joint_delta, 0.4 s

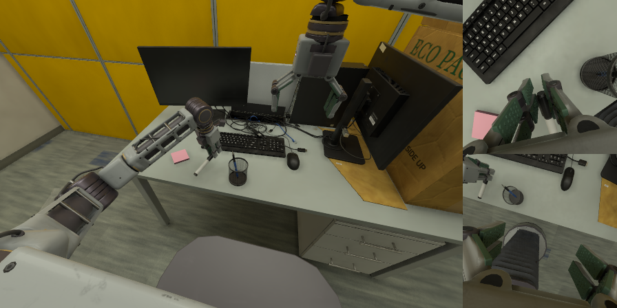R joints 124 30 -97 95 -60 97 -115, 504 -58 1141, 0 0 -100, 0 -100 0, 112. L joints 44 39 -40 98 53 -96 14, 631 223 831, 22 -10 -97, -39 -92 0, 18. Torso joints 258. Camera 107 20 1347, 70 17 -69, 23 -97 0

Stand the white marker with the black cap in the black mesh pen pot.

R500500500499500500500500 L465525548639478578539482
